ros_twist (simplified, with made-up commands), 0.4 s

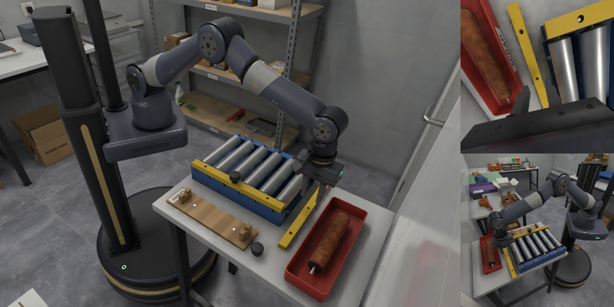R 382 -545 849, 0 -1 -100, -51 86 -1, 32. Base. Camera -48 -989 1430, 31 73 -61, 93 -38 1

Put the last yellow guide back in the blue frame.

twist: {linear: {x: -0.002, y: 0.001, z: -0.047}, angular: {x: 0.00, y: 0.00, z: 0.00}}
gripper: {position: 0.032}
cmd_vel: {linear: {x: 0.000, y: 0.000}, angular: {z: 0.000}}
